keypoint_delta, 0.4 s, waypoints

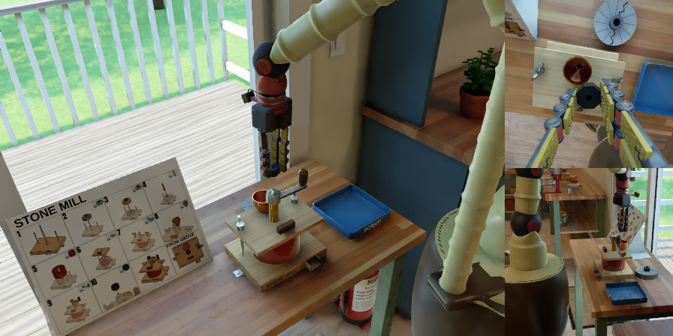R 20 625 921, -1 100 1, 69 0 72, 32. Camera 892, -3 56 83, 100 5 0

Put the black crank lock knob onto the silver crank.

R497499459515500502489500494
